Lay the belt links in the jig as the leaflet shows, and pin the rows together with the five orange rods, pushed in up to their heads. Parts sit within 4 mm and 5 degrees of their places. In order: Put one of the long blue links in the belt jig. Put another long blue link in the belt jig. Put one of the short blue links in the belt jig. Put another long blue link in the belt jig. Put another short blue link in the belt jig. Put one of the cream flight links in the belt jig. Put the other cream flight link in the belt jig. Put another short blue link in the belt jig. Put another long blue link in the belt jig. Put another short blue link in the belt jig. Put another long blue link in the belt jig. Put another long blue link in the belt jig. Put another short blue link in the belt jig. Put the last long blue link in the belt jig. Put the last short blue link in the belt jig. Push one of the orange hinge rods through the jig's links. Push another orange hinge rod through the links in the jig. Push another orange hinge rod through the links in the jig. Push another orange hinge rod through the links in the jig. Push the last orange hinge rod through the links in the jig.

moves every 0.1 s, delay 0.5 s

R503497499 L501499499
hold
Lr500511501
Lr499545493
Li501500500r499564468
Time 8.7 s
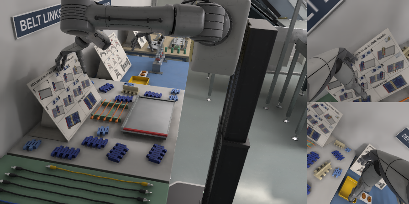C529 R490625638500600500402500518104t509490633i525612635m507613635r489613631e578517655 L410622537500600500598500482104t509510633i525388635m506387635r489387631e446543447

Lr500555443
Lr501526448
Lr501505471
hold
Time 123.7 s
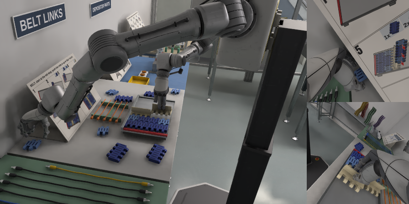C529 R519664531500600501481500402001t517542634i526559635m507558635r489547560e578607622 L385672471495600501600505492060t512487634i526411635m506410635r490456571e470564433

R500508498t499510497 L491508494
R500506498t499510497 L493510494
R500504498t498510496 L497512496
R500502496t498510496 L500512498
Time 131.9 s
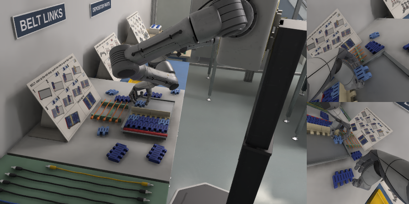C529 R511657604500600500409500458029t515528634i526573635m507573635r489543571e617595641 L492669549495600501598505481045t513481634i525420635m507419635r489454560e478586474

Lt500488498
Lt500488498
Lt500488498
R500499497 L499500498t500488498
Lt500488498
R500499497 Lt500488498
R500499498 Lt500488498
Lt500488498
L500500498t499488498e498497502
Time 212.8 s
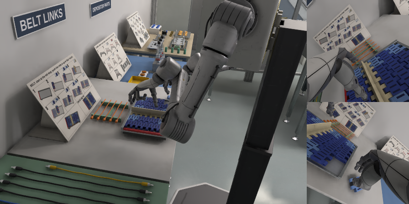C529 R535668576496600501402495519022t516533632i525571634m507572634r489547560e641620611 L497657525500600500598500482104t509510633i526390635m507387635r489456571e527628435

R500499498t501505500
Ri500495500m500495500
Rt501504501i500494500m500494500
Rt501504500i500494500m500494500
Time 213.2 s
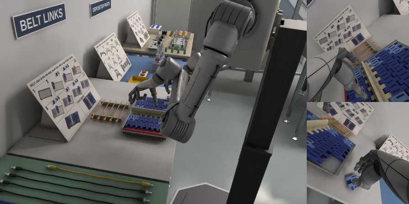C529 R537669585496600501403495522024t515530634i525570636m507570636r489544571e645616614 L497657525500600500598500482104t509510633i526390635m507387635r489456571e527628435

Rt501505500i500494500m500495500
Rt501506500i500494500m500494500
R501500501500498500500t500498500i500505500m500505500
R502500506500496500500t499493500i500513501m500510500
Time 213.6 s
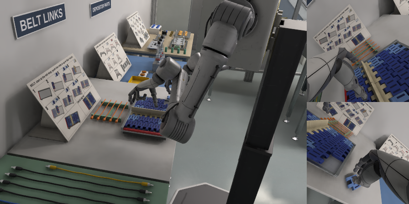C529 R537669584496600501403495522011t516536634i525563636m507563636r489544571e645616614 L497657525500600500598500482104t509510633i526390635m507387635r489456571e527628435

R502501508500489500500t498488499i500514499m500514499
R501500505500478500500t498488500i500513500m500512500
R501500503500471500500t498488500i500511499m500512500
R501499503500470500500t498489500i500511499m500511500
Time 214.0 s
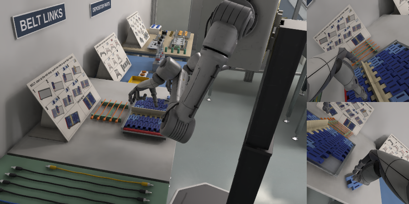C529 R537669585496600501402496521000t517541635i526557636m507558636r489544571e645616614 L497657525500600500598500482104t509510633i526390635m507387635r489456571e527628435

R501499502499470500500t498489500i500511500m500511500
R501499501499469500500t498489500i500511500m500511500
R501500503499474500500t499492500i500508500m500508500
R501502507499482499500
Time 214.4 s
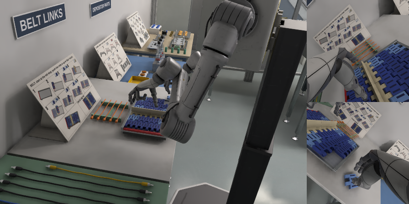C529 R538670587496600501400496500027t515529634i525572636m507572635r489544571e644610623 L497657525500600500598500482104t509510633i526390635m507387635r489456571e527628435

R502503506499490499500
R502501502499495500500
Rt500499500
hold
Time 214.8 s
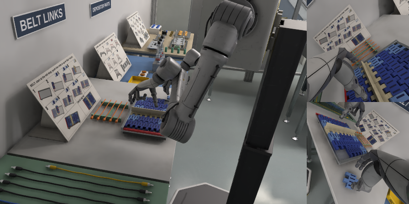C529 R538670588495600499410496457054t513516634i525586636m507586635r489544571e635594640 L497657525500600500598500482104t509510633i526390635m507387635r489456571e527628435

hold
hold
hold
R500506499
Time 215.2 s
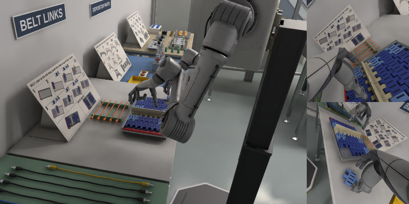C529 R538671590496600498416495446060t512513634i525589635m507589635r489544571e629585646 L497657525500600500598500482104t509510633i526390635m507387635r489456571e527628435

R500513499
R500517499500501499500
R500516499
R500514498
R501510499
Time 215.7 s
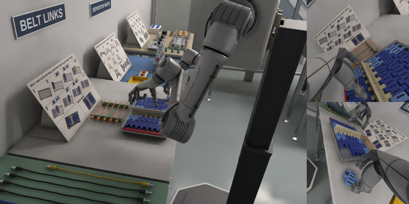C529 R538672590496600498416495446061t512512634i525589635m507589635r489544571e628586646 L497657525500600500598500482104t509510633i526390635m507387635r489456571e527628435

R501505498
hold
hold
hold
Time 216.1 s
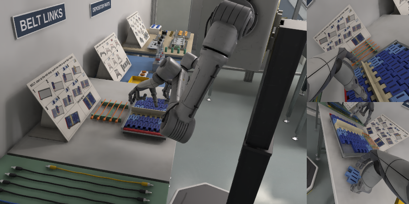C529 R538679590497600497416496447061t512512634i525589635m507589635r489544571e628589644 L497657525500600500598500482104t509510633i526390635m507387635r489456571e527628435

Rt501503500i500496500m500497500
Rt501505500i500495500m500495500
Ri500495500
Rt501504500i500495500m500495500
Rt501504500i500495500m500495500
Rt501504500i500495500m500495500
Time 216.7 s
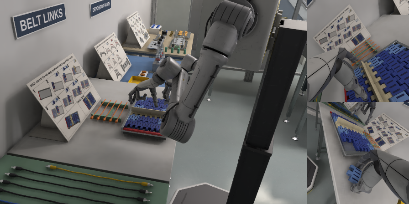C529 R538681590497600497416496446061t512512634i525589635m507589635r489544571e628591643 L497657525500600500598500482104t509510633i526390635m507387635r489456571e527628435

Rt500499500i500499500m500495500
Rt500504500i500499500m500499500
Rt501509499i500497500m500498499r500500498
Rt501514498i499495499m500497499r500500497
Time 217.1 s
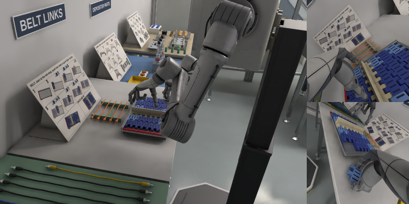C529 R538681590497600498416496446049t513518634i525583635m507583635r489544571e628591643 L497657525500600500598500482104t509510633i526390635m507387635r489456571e527628435

Rt501512498m500495498r500500497
Rt501513498i499492499m500493498r500500497
Rt501512498r500500497
Rt501512498r500500497
Rt501512498m499493499r500500497
Rt501513498i500493499r500501497
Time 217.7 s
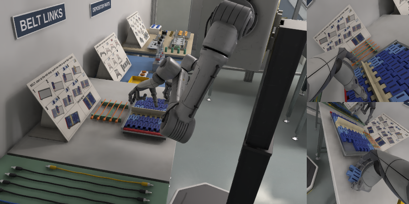C529 R538681590497600498416496446046t513519634i526581636m507581635r489544570e628591643 L497657525500600500598500482104t509510633i526390635m507387635r489456571e527628435

Rt501513498r500501497
Rt501513498r500501497
Rt501513498i499494499
Rt501513498r500501498
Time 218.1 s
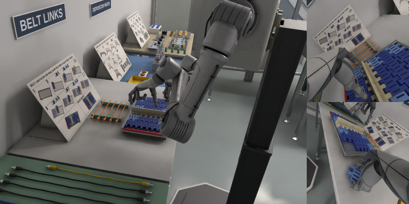C529 R538681590497600497416496447045t513519634i525580636m507580635r489544566e628591643 L497657525500600500598500482104t509510633i526390635m507387635r489456571e527628435

R500495499t501513498
R500488499t501513498m500494498r500502499
R500482498t501513498
R500480496500501500500t501513498
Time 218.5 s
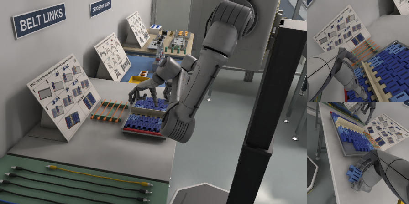C529 R538681590497600497416496446045t513519634i526580636m507580636r489545561e628591643 L497657525500600500598500482104t509510633i526390635m507387635r489456571e527628435

R499481491500507500500t500513498e506503498
R497483483500516500500t500513498e516522484
R496486477500523500500t500513498e521539469
R495487475500527501500t500513498e520547459
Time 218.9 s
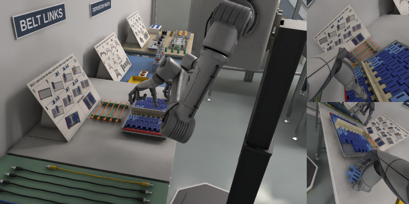C529 R538678590497600498416496447045t513519634i525580636m507580635r489547560e628590644 L497657525500600500598500482104t509510633i526390635m507387635r489456571e527628435

R495488475501529501500t500513498
R495488475501530500500t500513498
R494489474501527500500t500513498
R494491474501522500500t500513498
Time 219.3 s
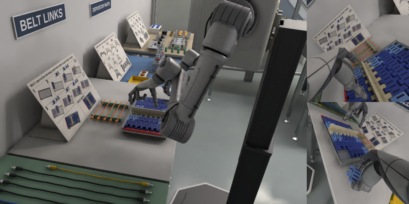C529 R537671586497600498408496460045t513519634i525580636m507580635r489547560e631592642 L497657525500600500598500482104t509510633i526390635m507387635r489456571e527628435

R495496478501515500500t500513498
R498504485501507500500t500513498
R499509491t500513498
R500511494t500513498
